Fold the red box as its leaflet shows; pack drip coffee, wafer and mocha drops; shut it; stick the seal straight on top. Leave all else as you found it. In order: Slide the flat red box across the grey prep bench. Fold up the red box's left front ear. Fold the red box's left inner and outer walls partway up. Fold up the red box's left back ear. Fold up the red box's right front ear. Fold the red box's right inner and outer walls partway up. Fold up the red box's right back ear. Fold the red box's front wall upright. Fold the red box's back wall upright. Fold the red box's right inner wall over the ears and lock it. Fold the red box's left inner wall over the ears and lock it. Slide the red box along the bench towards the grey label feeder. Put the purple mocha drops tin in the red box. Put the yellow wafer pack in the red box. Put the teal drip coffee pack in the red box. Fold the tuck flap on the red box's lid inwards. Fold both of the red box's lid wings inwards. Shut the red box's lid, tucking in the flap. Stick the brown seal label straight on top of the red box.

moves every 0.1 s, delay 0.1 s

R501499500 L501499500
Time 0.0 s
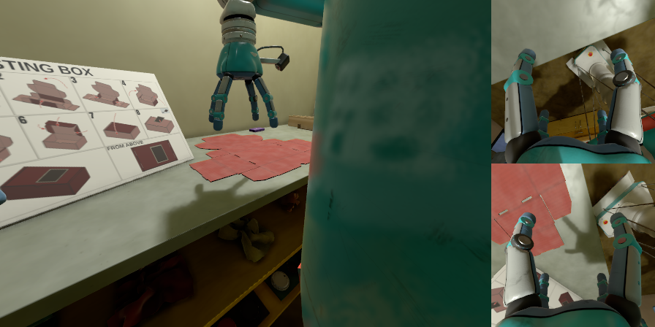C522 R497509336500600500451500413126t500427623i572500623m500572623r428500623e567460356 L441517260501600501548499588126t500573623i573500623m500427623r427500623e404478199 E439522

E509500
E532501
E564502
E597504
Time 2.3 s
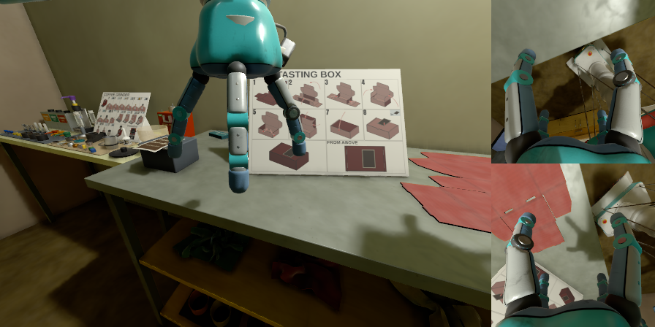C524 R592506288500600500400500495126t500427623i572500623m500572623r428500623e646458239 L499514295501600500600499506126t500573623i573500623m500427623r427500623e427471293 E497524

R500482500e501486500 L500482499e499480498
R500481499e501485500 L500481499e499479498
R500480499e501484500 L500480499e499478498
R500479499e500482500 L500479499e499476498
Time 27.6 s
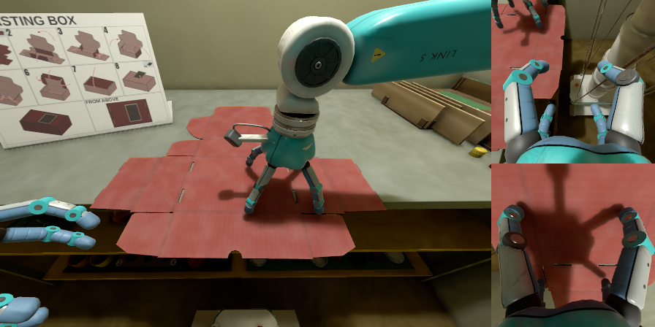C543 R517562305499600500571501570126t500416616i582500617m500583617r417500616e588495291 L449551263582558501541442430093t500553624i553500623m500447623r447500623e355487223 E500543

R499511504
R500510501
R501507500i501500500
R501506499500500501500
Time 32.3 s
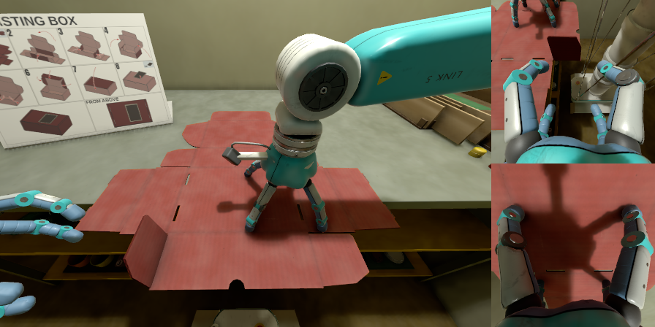C543 R517565297500600501570499571126t500416616i584500617m500584616r416500616e588497291 L437553267582557501541442430092t500553624i553500623m500448623r447500623e354483221 E500543

Rm500492504 L470521521
L490522520
L509517517500500500500
Rr508500504 L521504510
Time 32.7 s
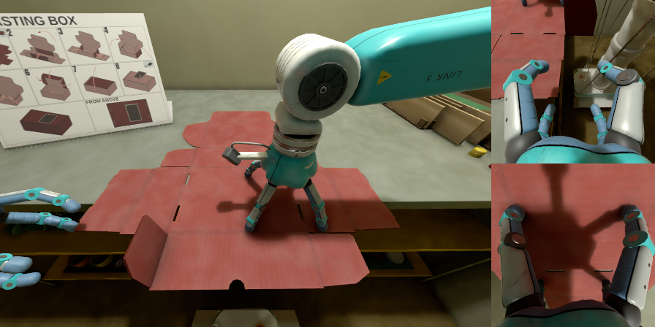C543 R517565297501600501570499571126t500416617i584500616m500584616r416500617e588497291 L431562276582557501541442430092t500553624i553500623m500447623r447500623e356492223 E500543

L525489503500500500500
Rt500503501 L519469501500500499500
Rr508500504 L512453502500500497500
L513448506500500496500e494472507
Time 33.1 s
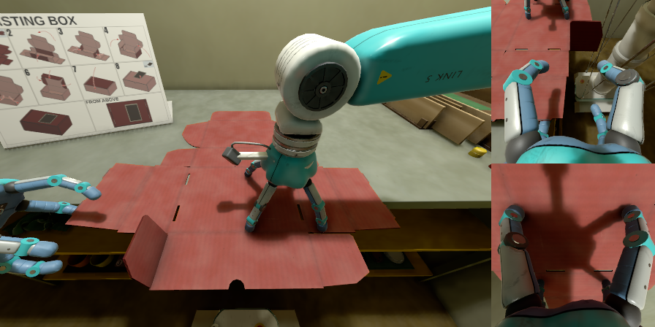C543 R517565297500600501570499571126t500416616i584500616m500584616r416500616e588497291 L439550277584555501539441430093t500553624i553500623m500447623r447500623e355488226 E500543

L520450509500500496500e497479511
L528454511500500495500e501490516
L535460511500500495500e504500521
L542468511500500495500
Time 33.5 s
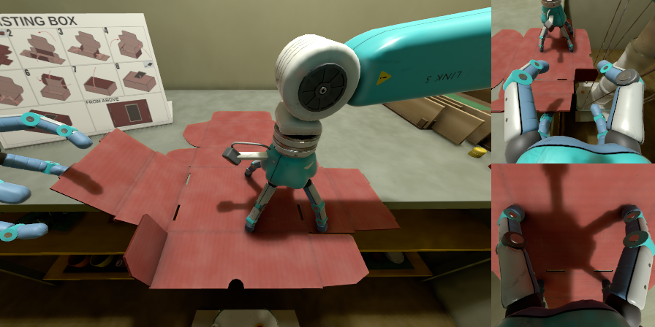C543 R517565297501600501570499571126t500416616i584500616m500584616r416500616e588497291 L451531281587549501536438430093t500553624i553500623m500447623r447500623e355482233 E500543

L547476511501500495500
Ri497500502 L551486508501500495500
L551494505500500495500
Rr509500504 L546502502500500496500
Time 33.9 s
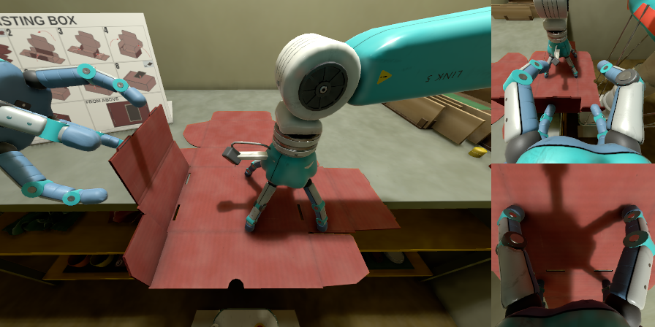C543 R517565297501600501570499571126t500416616i584500616m500584616r416500616e588497291 L472524285590543501531436429093t500553624i553500623m500447623r447500623e362490248 E500543

L538506501500500497500
Rm500491504 L522505499500500498500
Rt500503502
L500500500
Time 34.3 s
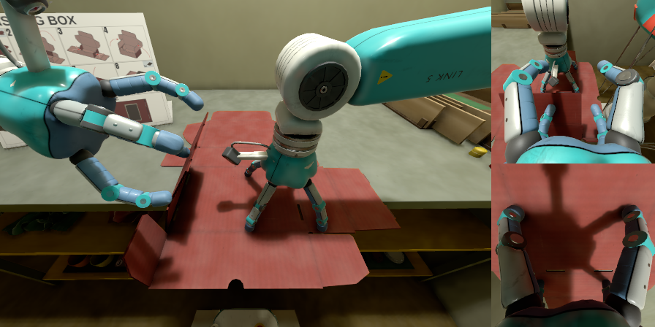C543 R517565297500600501570499571126t500416616i584500616m500584616r416500616e588497291 L482526285592540501529435429093t500553624i553500623m500447623r447500623e368496255 E500543

Lm500501501
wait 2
Ri496500502r509500505
L500500501
hold
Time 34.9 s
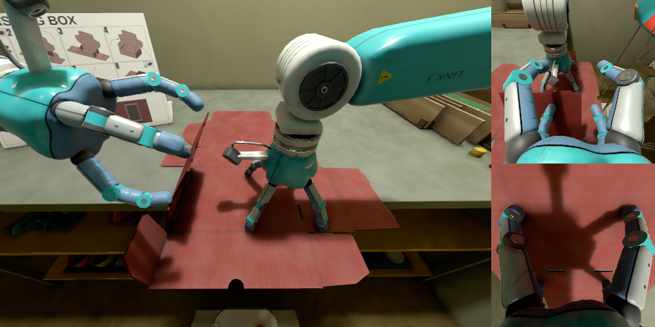C543 R517565297500600501570499571126t500416616i584500616m500584616r416500616e588497291 L482526285592540501529435429092t500553624i553500623m500448624r447500623e368496255 E500543

Lm500499500
Rm500491505
Lm500498499
hold
Rr509500506
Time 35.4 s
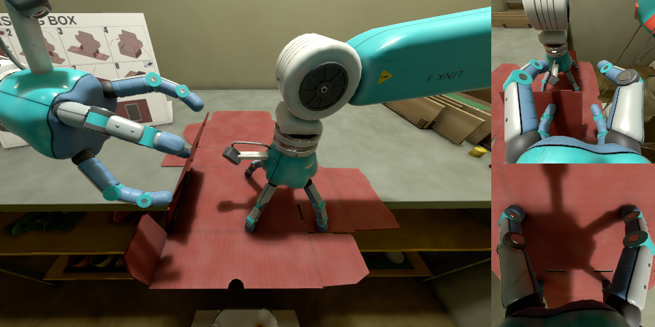C543 R517565297500600501570499571126t500416616i584500616m500584616r416500616e588497291 L482526285592540501529435429092t500553624i553500623m500448623r447500623e368496255 E500543

L490495504
Rm500491505 L470487512
L460483522500499501500t500497500i496500500m500505500r504500500
L463485531500500503500t500487499i483500499m500518499r517500499
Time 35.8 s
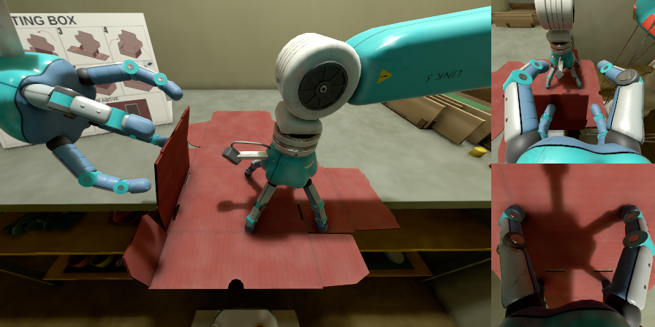C543 R517564297501600501570499571126t500416617i584500616m500584616r416500617e588497291 L471522290591541501530436430092t500553624i553500623m500447623r447500623e363492250 E500543

Rm500491505 L470490540500500506500t500479498i471500496m500530496r529500496
Rr509500504 L475492546500500508500t500470493i459500488m500541488r541500488e504486517
L477494549500500508500t500475493
L477495550500500508500t500511502i516500503m500483504r484500503
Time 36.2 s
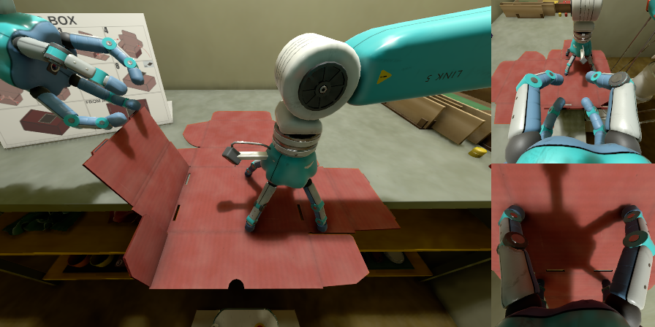C543 R517565297501600501570499571126t500416617i584500616m500584616r416500617e588497291 L459519309587550501536439430026t500524618i516500616m500485615r484500616e364487255 E500543

Rt500502502r509500504 L479502547500500510500t500519505i527500508m500473508r473500508
L482513543500500512500m500472508
L485525538500500512500
Rt500503501 L487534533500500512500i505500500r495500500
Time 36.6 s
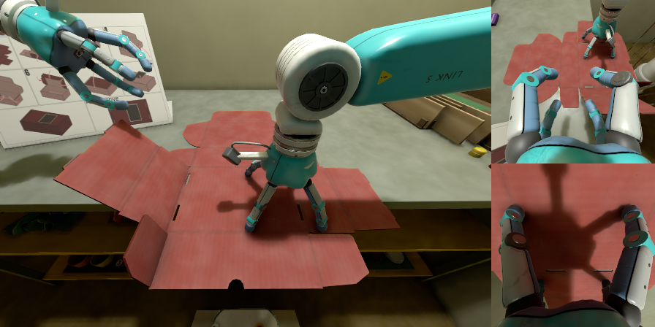C543 R517565297500600501570499571126t500416617i584500616m500584616r416500616e588497291 L450525328578563500545445430069t500542623i541500624m500459623r459500624e371486266 E500543

R501508497503500502500 L492540523501499510500
R501507496509500502500i497500502 L497542510501499506500
R502507496514500501500r510500505 L500544501
R501507496516501501500 L502545498
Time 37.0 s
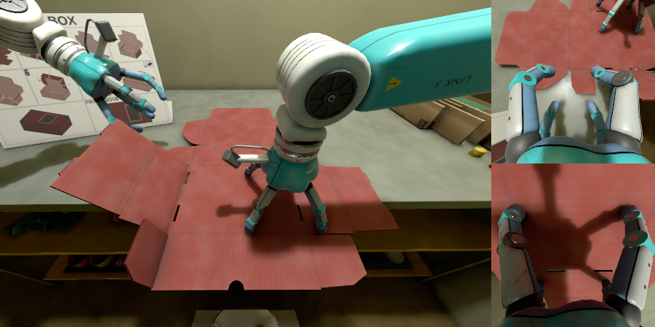C543 R517565297500599513570490571126t500416616i584500616m500584616r416500616e589498290 L448544334571570501550450430072t500543624i543500623m500458623r457500623e378493270 E500543

R501507497513501502500 L507538497500500498500
R501507498507500502500 L512527497500500493500
R501508499498500501500 L516514497500500490500
R502508500490500501500 L519503499500500489500
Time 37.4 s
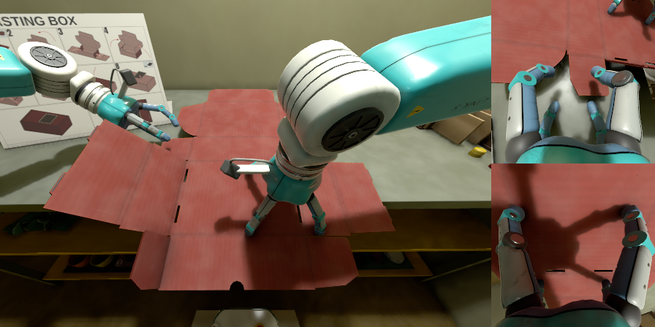C543 R517564297501597523570483569126t500416616i584500616m500584616r416500616e588498290 L453556333577563501545445430072t500543624i543500623m500458623r457500623e382503269 E500543

R502508500485500502500 L518494501500500491500
R502509500484500502500 L513489502
R501508500487500501500 L517482502
Rm500490505 L527474501e502488510
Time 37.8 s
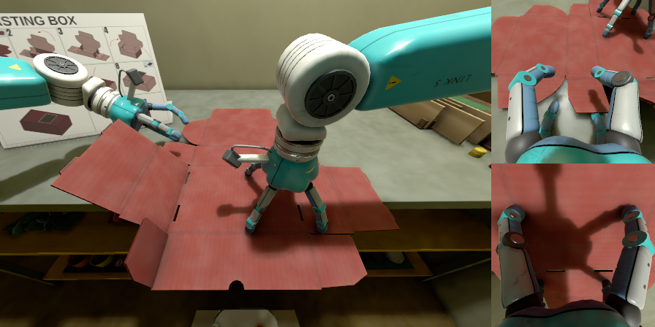C543 R517565297501600502570498571126t500416616i584500616m500584616r416500616e588497291 L460552333582557501541442430072t500543624i543500623m500458623r456500623e385505270 E500543

L537477500r502500500e507490512
L544488500e516497515
L543503500e522505513
L535514500r503500500e523510509
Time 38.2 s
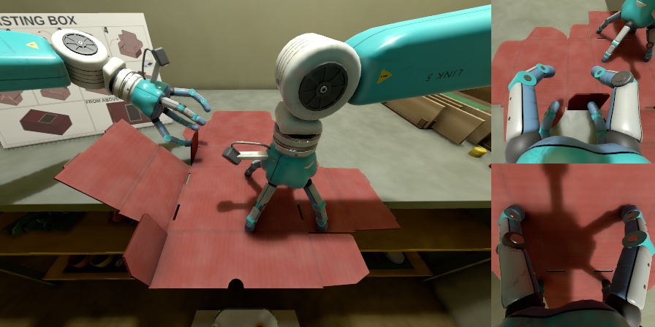C543 R517564297500600501570499571126t500416616i584500617m500584617r416500616e588497291 L477547334582557500541442430072t500543624i543500623m500458623r456500623e391503276 E500543

Rm500490504r509500505 L525519500
L515518500
R501506497 L508513500
R501503497r510500506
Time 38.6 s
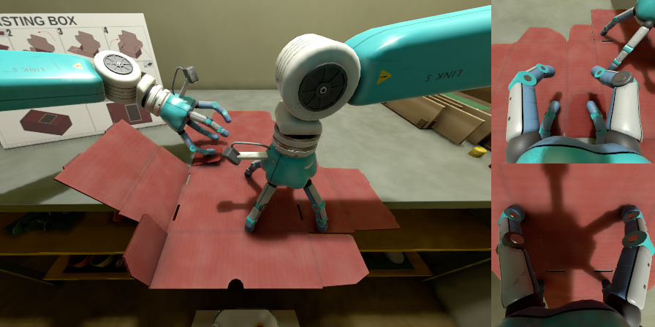C543 R517565297500600501570499571126t500416616i584500617m500583616r416500616e588497291 L485554334582557500541442430072t500543624i543500623m500458623r458500623e398507278 E500543

R501502497
Rt500502501
R501503498m500492504
R501503498t500501501i497500501m500493504r508500504 Lr499500500
hold
Rt500500501 Lr498500500
Rm500494504r507500503 Lr498500500
Rt500500499 L500499499r497500500
Ri499500501 Lr497500500
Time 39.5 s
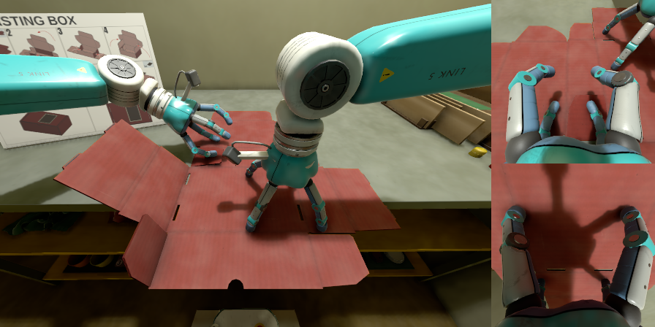C543 R518564297500600501570499571126t500417617i582500617m500582617r418500617e588497291 L485555334582557501541442430072t500543624i543500623m500458623r458500623e398507278 E500543

Rt500500499m500494503r506500503 Lr497500500
Rm500495503 Lr498500500
Rt500499500i499500500r506500503 Lr497500500
Ri501500499m500501499r499500499 Lr497500500
Rt500501501i500500501m500499500r501500500
Rt500505503i496500503m500496502r504500503
Rt500509505i492500505m500492505r509500505
Rt500510506i490500506m500490506r511500507
Rm500490506
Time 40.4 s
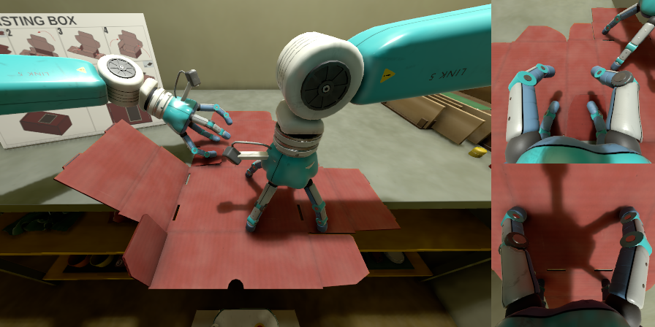C543 R517564297500600501570499571126t500419619i581500619m500583618r417500617e589497291 L485555334582557500541442430072t500543624i543500623m500458623r457500623e398507278 E500543

hold
Rt500509505i490500505m500488506r512500506
Rt500510505i489500505m500487507r514500507
Rt500511505i488500505m500485507r516500507 L498496499
Rt500512504i487500505m500483507r517500507 L488479499r497500500
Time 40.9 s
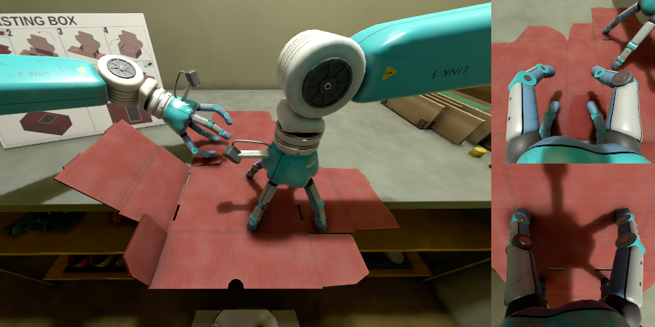C543 R517564297499600501570500571126t500422621i578500621m500581619r419500619e589497291 L485554333582557500541442430072t500543624i543500623m500458623r457500623e397507278 E500543

Rt500513504i487500505m500481507r519500507 L478461500
Rt500513504i487500505m500480508r520500508 L476452499r499500500
R501505498t500513504i487500505m500480507r520500508 L481455496500500502500t500504500i503500500m500496500r498500500
R501498498t500511504m500480507r520500508 L491471490500500508500
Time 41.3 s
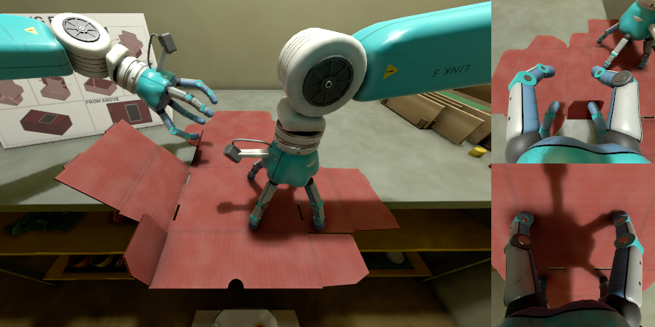C543 R517563297499600501570500571126t500426622i574500623m500577621r423500621e589496291 L476537332581558501542442430073t500543624i543500623m500457623r455500623e386497276 E500543

R502491498500500501500i488500504m500480507r520500507 L499488484500500514500i504500500m500496500r498500500
R505488495500500504500t500504501m500485504r516500504 L503498479500500517500t500505500i505500500m500495500r496500500
R509487491500501508500t500495499i503500499m500494502r508500502 L505501477500500518500
R514489486500501513500t500492498i508500497m500509497r492500497 L506502476500500519500t500506500i507500500m500493500r494500500
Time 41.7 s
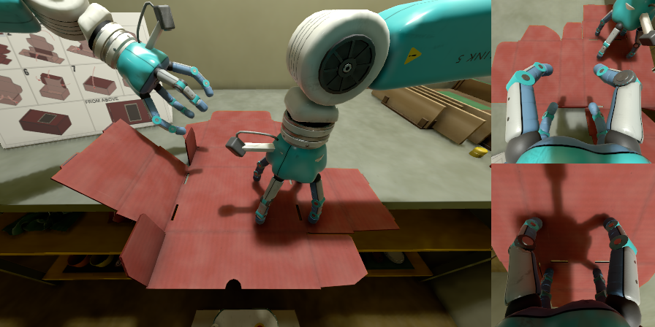C543 R519559295494600500570504571111t500435625i564500626m500559627r442500628e594495290 L476535324566576501554454430084t500549624i548500624m500452624r452500623e384486279 E500543

R518492482500500516500i509500497m500513496r486500496 L507503476500500519500i504500500m500496500r496500500
R520495480500499517500m500512496 L507503476500500519500t500507500i507500500m500493500r493500500
R519495481500500517500r492500497 L506503476500500519500t500503500i504500500m500496500r496500500
R519494481500500517500 L506503476500500519500t500507500i508500500m500492500r492500500e524484517
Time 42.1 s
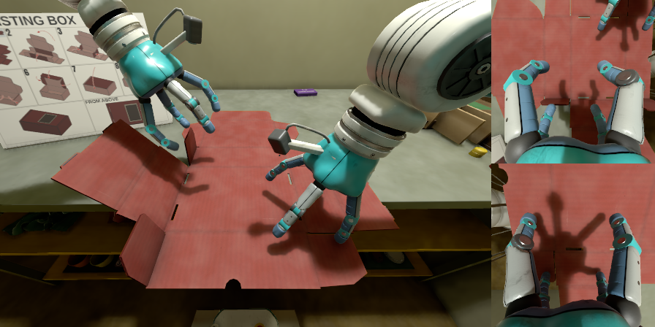C543 R526557288473596500568519571126t500428624i572500624m500570624r430500624e609496282 L478537315545589501564469430095t500555624i554500624m500446624r446500623e388479284 E500543

R519494480500500517500t500501500i499500500m500500499r500500499 L507504477500500519500t500502500i503500500m500497500r497500500e529484518
R520495480500500517500t500507502i490500503m500490503r510500503 L508508477500500519500t500507500i507500500m500493500r493500500e532491517
R519496481500500517500t500503500i497500500m500498500r503500500 L509515477500500518500
R519495481500500517500t500503499i497500499m500496499r503500499 L512529479500500517500i504500499
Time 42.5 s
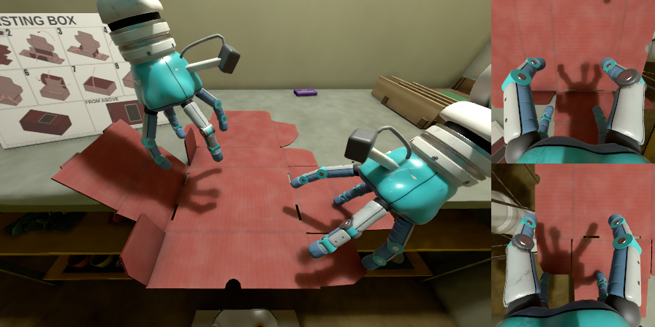C543 R535555279446584500560538571121t500432625i567500625m500567625r434500625e632493262 L481542304514599500570490430109t500561624i561500624m500439624r439500623e403474293 E500543

R519495481500499517500t500505498i496500498m500495498r504500498 L513540483500500514500m500498499
R519496480500499517500t500509499i493500499m500493499r506500499 L509544489500500508500
R517495481500500517500t500507502i489500502m500490502r511500502 L503540496i501500500
R516495483500501516500t500501500i498500500m500498500r502500500e514486471 L500528499
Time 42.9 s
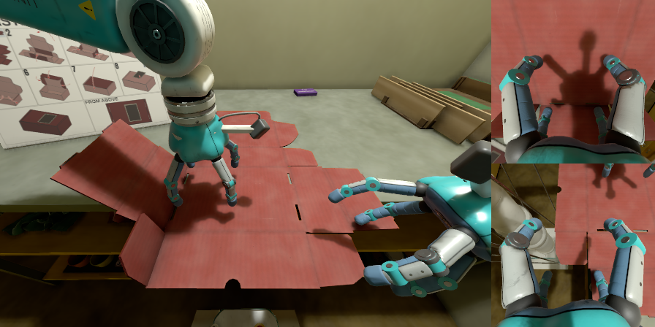C543 R543553271427568499547552571108t500439623i561500624m500560624r439500624e642484248 L485560299501600500571500430112t500563624i562500623m500437623r438500623e415483295 E500543

R517497485500501514500t500506500i497500500m500496500r504500500e512497465 L500517499500500500500
R513498490501500510500t500507499i499500499m500499499r501500499e507503473 L501509499
Rt500507499i498500499m500498499r502500499 L499509499
Rt500501499i497500499m500497499r503500499 Lt500499499
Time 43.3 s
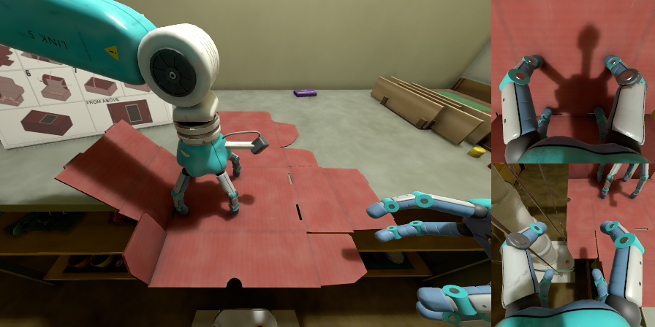C543 R548552267418557500540558571098t500446623i557500624m500557624r443500624e646484238 L485563300501600500571499430113t500563623i563500623m500437623r437500623e416485295 E500543

R499499501t500501500i496500500m500496500r504500500 L498509499
Ri499500500m500498500r502500500 Lm500500501
Rt500512500i480500499m500480499r520500499
Rt500503500i493500500m500493500r507500500e500504496 L498509499
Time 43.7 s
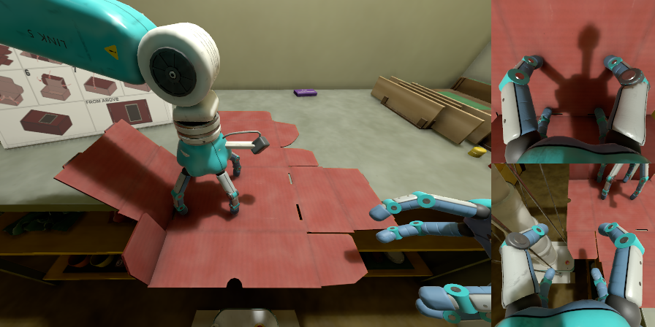C543 R547552267418557500539558572090t500448623i552500623m500551623r448500623e646484238 L485563300501600501571500430112t500563622i562500623m500437623r436500622e416485295 E500543

Rt500514499i476500497m500477497r523500497e501509489 Lt500500501r502500502
Rt500494500i508500500m500509500r491500500e500513486
R500499500t500494500i510500500e500513485
Re499514485
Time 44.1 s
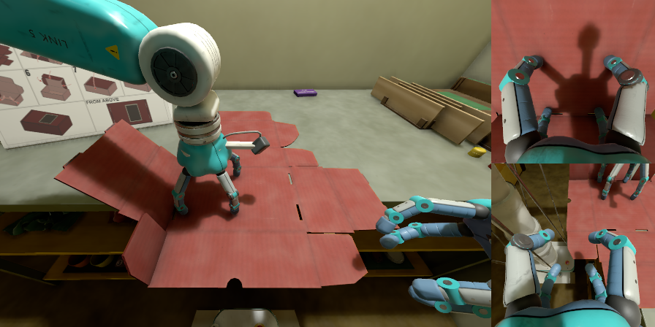C543 R547552267418557500539558572082t500451623i545500623m500545623r454500623e646488232 L485563300501600500571500430112t500563623i562500623m500437623r436500623e416485295 E500543

Re498515485 Li501500501r502500501
Re497516484
Li502500501r503500501
hold
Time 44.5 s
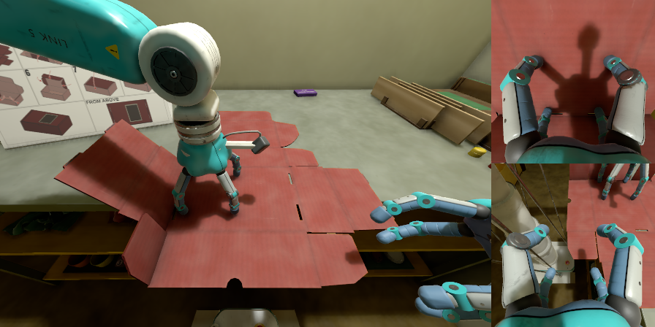C543 R547552266418557500540558571092t500447623i552500623m500552623r447500623e645494227 L485563300501600501571500430112t500563623i562500623m500437623r436500623e416485295 E500543

Li502500500
hold
hold
R496514499 L498508499
R492529497500500499500 L498507499r504500501
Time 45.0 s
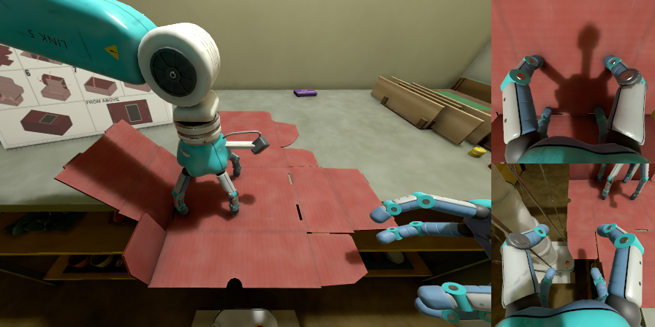C543 R547555266418557500539558571092t500447623i553500623m500552623r447500623e645496227 L485563300501600501571500430112t500563623i562500623m500437623r436500623e416485295 E500543

R486526496 Li503500500
R481513497 Lm500500499
R479498499
R478485500
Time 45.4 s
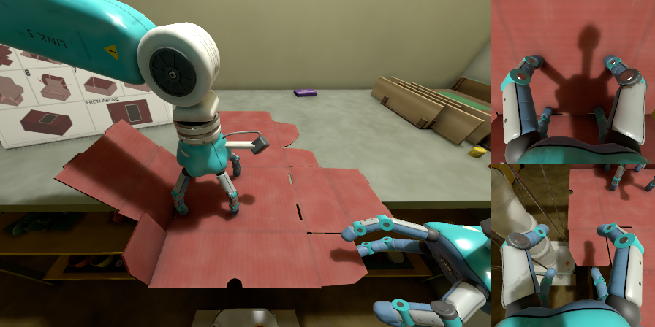C543 R540562265418557500540557572092t500447623i553500623m500552623r447500623e641505229 L485563300501600501571500430112t500563623i563500624m500437623r437500623e416485295 E500543

R480471500 Li503500499
R481461500 Lr504500501
R474463500
R464473500 Lm500500501
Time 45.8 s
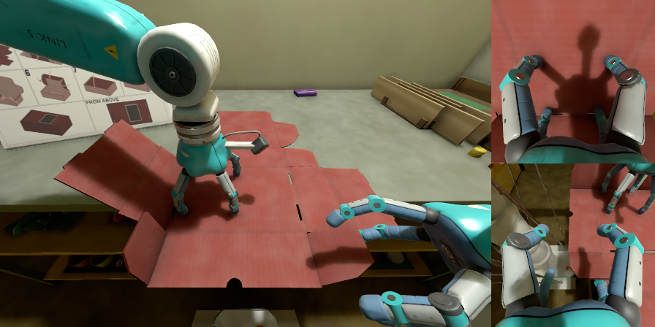C543 R530548265418558500540557572094t500447623i553500623m500555623r447500623e638507234 L485563300501600500571499430112t500563623i563500623m500437623r437500623e416485294 E500543

R457490500
R456506501m500497500
R463523501
R472532500 Li499500500
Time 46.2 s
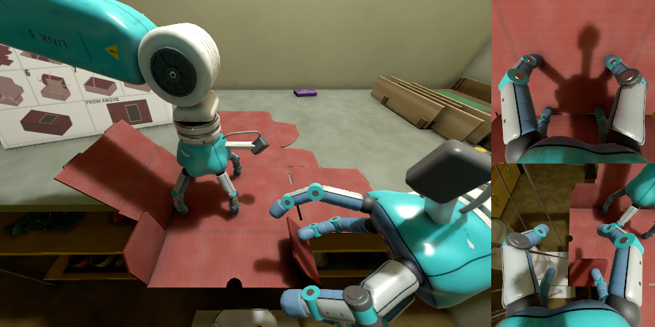C543 R512550265418558500541557571093t500447623i553500623m500553623r447500623e624523239 L485563300501600500571500430112t500563623i565500623m500437623r437500623e416485294 E500543

R484522499m500498501
R497504500 Li498500501r505500502
R513483500499500500500m500501501
R527468500m500502500
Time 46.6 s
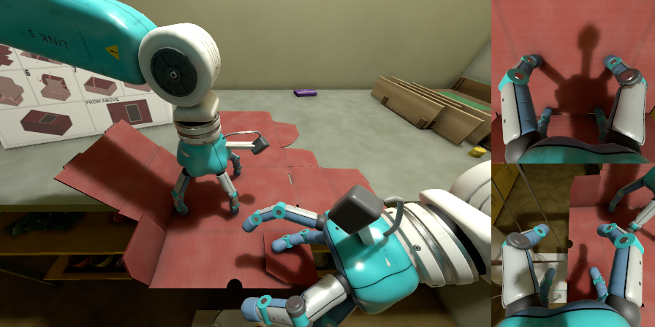C543 R510553265418558500541557571090t500447623i553500623m500551624r447500623e622525239 L485563300501600500571500430112t500563623i564500623m500437623r437500623e417485295 E500543

R540471500m500502500
R548485500 Li498500500r505500501
R551500500
R551510500
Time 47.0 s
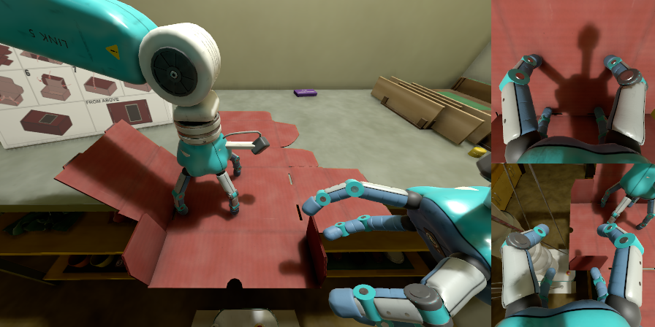C543 R530546265418558500540558571092t500447623i553500623m500552624r447500623e639506234 L485563300500600500571500430112t500563623i564500623m500437623r437500623e416485295 E500543

R552515502 Li497500501
R552516504
R552514509500500499500
R550512513
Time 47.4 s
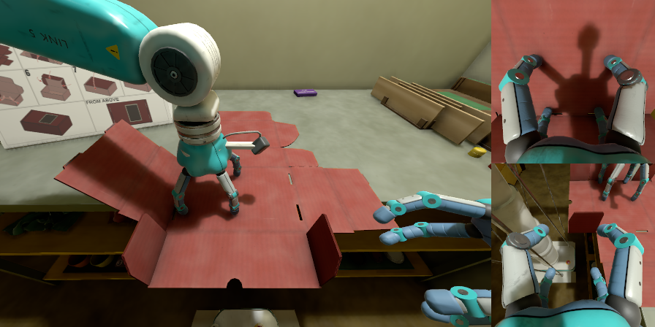C543 R553552267418558500541558571092t500447623i553500623m500552624r447500623e647489225 L485563300501600500571500430112t500563623i564500623m500437623r437500623e416485295 E500543

R542516517
R530522521 Li497500501
R510522521
R492517517
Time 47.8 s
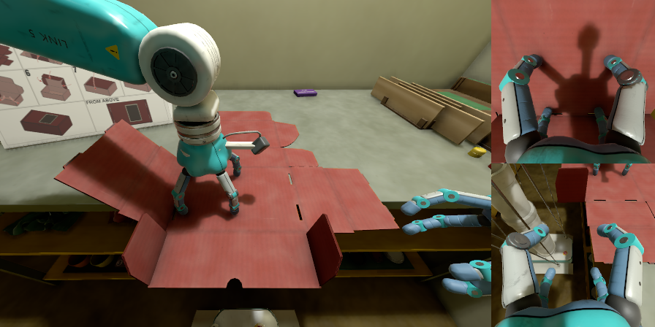C543 R566561275418557500540558571092t500447623i553500623m500552624r447500623e646493224 L485563300501600500571500430112t500563623i564500623m500437623r437500623e416485295 E500543

R479504510500500500500 Li496500501
R475489504 Lr506500501
R481469501500500501500 Lm500500499
R488454501500500503500
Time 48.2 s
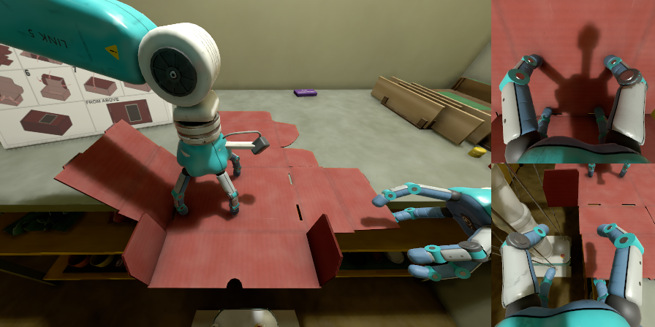C543 R557556277418557500540558571093t500447623i553500623m500553624r447500623e645495228 L485563300501600500571500430112t500563623i564500623m500437623r437500623e416485294 E500543

R486449505500500504500
R480450509500500505500m500500499
R472454511500500505500 Li495500501m500500501
R465460511500500505500
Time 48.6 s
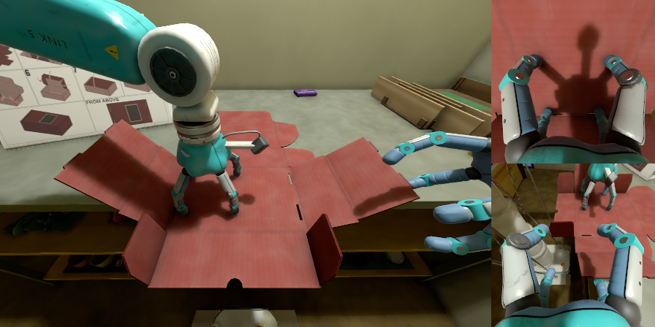C543 R549535280414552500536561571093t500447623i553500623m500553623r447500623e646488233 L485563300501600500571499430112t500563623i564500623m500437622r437500623e416485294 E500543

R458468511501500505500
R453476511500500505500
R449486508500500505500 Li495500501
R449494504500500505500e474523538
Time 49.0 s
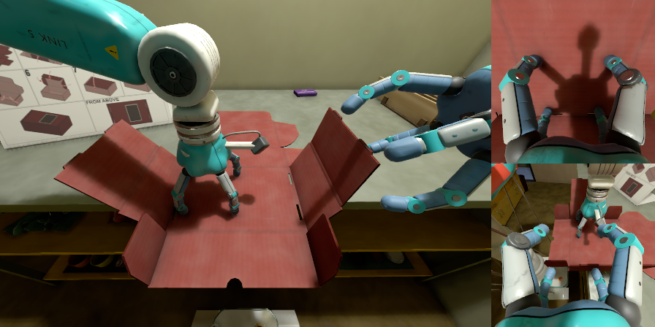C543 R529525285411546500532563571093t500447623i553500623m500553622r447500623e639495249 L485563300501600500571500430112t500563623i563500623m500437623r437500623e416485294 E500543

R454502502500500505500m500500501e474523531 Lr507500502
R463506501500500504500
R479505500 Li495500501
R493502500500500501500
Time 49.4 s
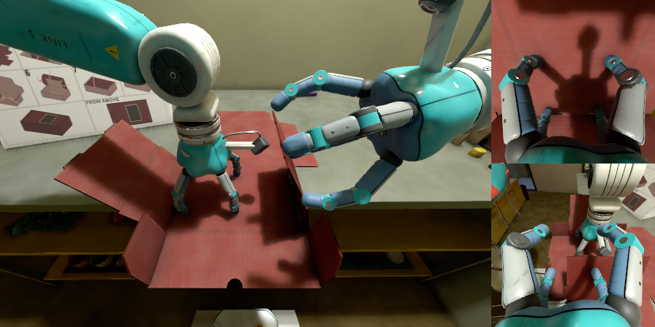C543 R513527285409541500529564571093t500447623i553500623m500554623r447500623e629503259 L485563300501600500571500430112t500563623i563500623m500437623r437500623e416485294 E500543

Rm500499500 Lt500499500
Lr507500502
R500499500m500499500
Li495500502
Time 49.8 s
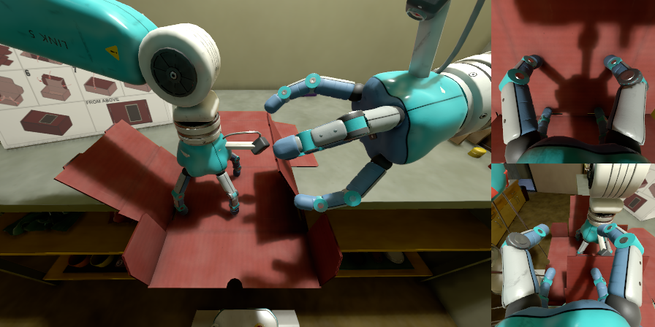C543 R513527285409541500529564571093t500447623i553500623m500553623r447500623e629503259 L485563300501600500571500430112t500563623i563500623m500437623r437500623e416485294 E500543

hold
Rm500499500
R511495505
R530488513 Lr508500502
R540485522500500498500t500503500i496500500m500496500r504500500 Li495500501
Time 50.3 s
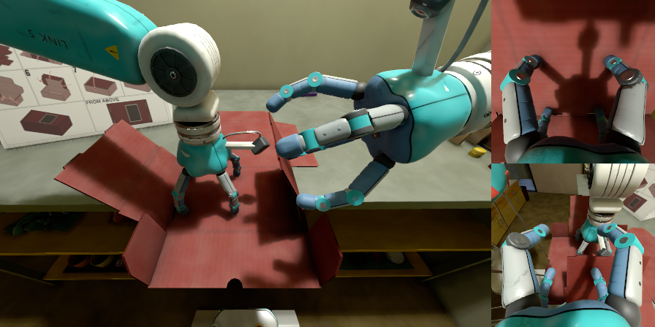C543 R516525286409541500528564571092t500447623i553500623m500553623r447500623e633500256 L485563300501600500571500430112t500563623i563500623m500437623r437500623e416485294 E500543

R536487532500500496500t500510500i485500500m500486500r515500500 Lt500501500
R529490541500500494500t500519498i473500497m500474497r527500497
R525492547500500492500t500529494i461500489m500461489r539500489
R524494549500500491500t500526493i467500488m500466488r534500488
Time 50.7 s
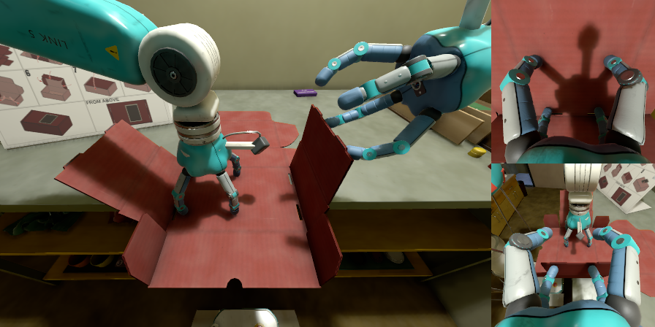C543 R532520301412547500533562571063t500460623i536500622m500536622r464500622e635493257 L485563300501600500571500430112t500563623i563500623m500437623r437500623e416485294 E500543

R523496549500500491500t500491501i515500502m500514502r486500502
R521503548500500491500t500482504i526500507m500525507 Lt500499500
R518514544500500489500
R515526538500500488500m500513502r487500502
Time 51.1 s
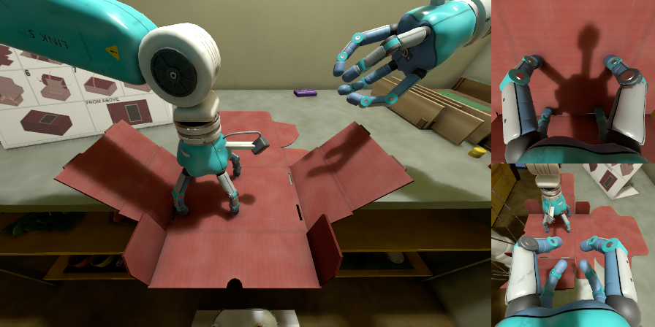C543 R541521322418558500540558571061t500461622i535500622m500535622r465500622e630490267 L485563300501600500571500430112t500563623i563500623m500437623r437500623e416485294 E500543

R512534533500500488500
R508539523500500490500 L498506498503500500500m500500499
R503542511501501494500 L498505497510500500500r509500501
R500544502501501497500 L498504496515500500500r509500502
